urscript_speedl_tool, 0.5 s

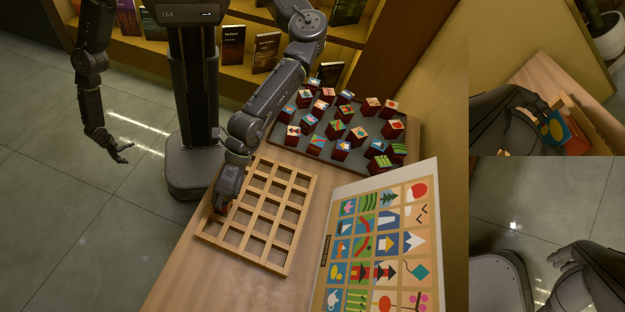R -446 1059 765, 63 61 48, -40 78 -48, 81, tips 13 -10 103, 18 89 104, 3 90 105, -11 90 102, -24 88 86. L -1 655 343, 0 100 0, 40 0 92, 39, tips 13 -13 105, 20 -65 105, 6 -65 105, -9 -35 47, -18 -35 43. Base. Camera 1608, 4 81 59, 100 -4 0

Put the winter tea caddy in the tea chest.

speedl(in_tool([0.000, 0.000, 0.000, 0.00, 0.00, 0.00]), a=5) # right
rq_move(0) # right
set_thumb([0.000, 0.000, 0.000]) # right
set_index([0.000, 0.000, 0.000]) # right
set_middle([0.000, 0.000, 0.000]) # right
set_ring([0.000, 0.000, 0.000]) # right
set_little([0.000, 0.000, 0.000]) # right
speedl(in_tool([-0.003, -0.008, 0.009, 0.00, 0.00, -0.02]), a=5) # left
rq_move(179) # left
set_thumb([0.000, 0.000, 0.000]) # left
set_index([0.000, 0.000, 0.000]) # left
set_middle([0.000, 0.000, 0.000]) # left
set_ring([0.000, 0.000, 0.000]) # left
set_little([0.000, 0.000, 0.000]) # left
set_base([0.000, 0.000, 0.000])
